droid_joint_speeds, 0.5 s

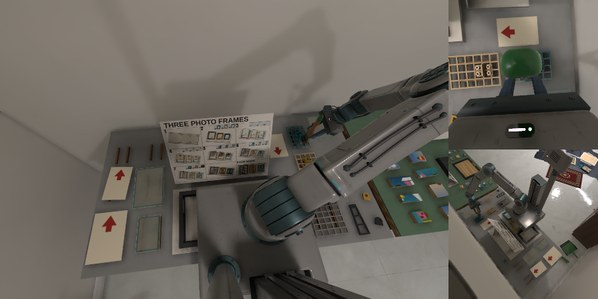R joints 69 54 26 99 -2 48 -139, 411 -308 84, 6 44 -90, 100 1 7, 35. Torso joints 615. Base. Head -6 62. Camera -14 143 797, 47 -5 -88, -10 -99 0

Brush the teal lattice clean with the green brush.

[-0.30, 0.17, -0.02, -0.48, 0.05, 0.21, 0.17, 0.78, 0.000, 0.000, 0.000, 0.000, 0.00, 0.00]
